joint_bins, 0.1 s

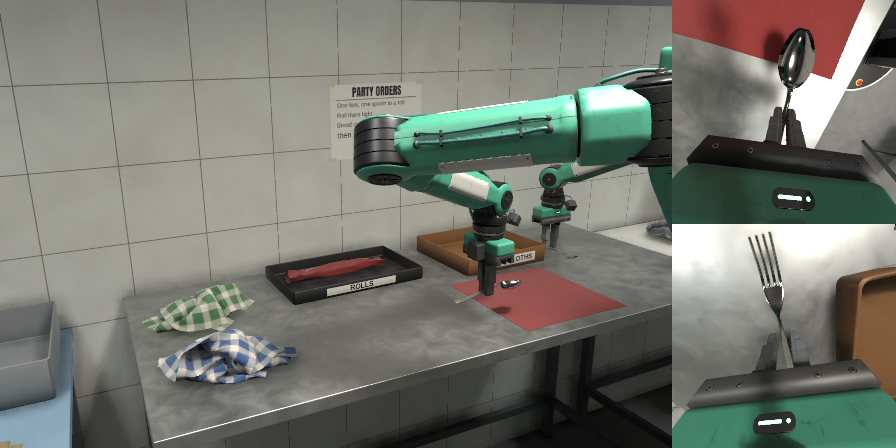R joints 76 29 -106 49 97 -65 -154, 738 -330 21, -1 1 -100, 10 100 1, 20. L joints 82 45 -112 117 71 -68 -14, 461 188 82, 0 -1 -100, -100 1 0, 7. Torso joints 781. Base. Camera -411 1031 567, 85 -46 -27, -48 -88 -3

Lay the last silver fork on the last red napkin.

127 127 128 127 128 128 127 46 128 128 128 128 128 128 128 16 128 128 128 128
